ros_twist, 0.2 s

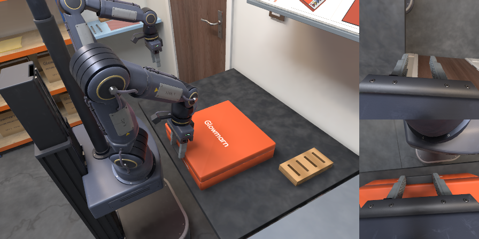R 218 -203 77, -21 0 -98, 1 100 0, 60. L 352 317 149, 0 0 -100, 0 100 0, 47. Base. Camera 28 -776 725, 26 71 -65, 90 -43 -10

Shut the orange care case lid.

right_twist: {linear: {x: -0.006, y: 0.002, z: -0.038}, angular: {x: 0.01, y: 0.06, z: -0.01}}
right_gripper: {position: 0.055}
left_twist: {linear: {x: 0.000, y: 0.000, z: 0.000}, angular: {x: 0.00, y: 0.00, z: 0.00}}
left_gripper: {position: 0.047}
cmd_vel: {linear: {x: 0.000, y: 0.000}, angular: {z: 0.00}}
